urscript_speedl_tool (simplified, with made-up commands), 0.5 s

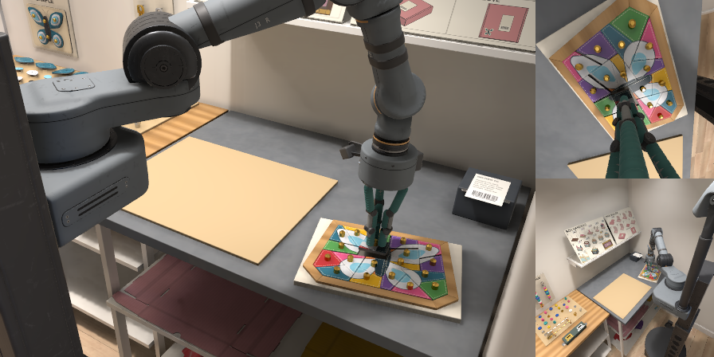R 222 615 825, 0 100 0, -5 0 -100, 11. Base. Camera 666, 1 50 86, 100 -1 0

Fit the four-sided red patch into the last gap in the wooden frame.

speedl(in_tool([-0.002, 0.002, 0.009, 0.00, 0.00, -0.27]), a=5)
rq_move(255)
set_base([0.000, 0.000, 0.000])
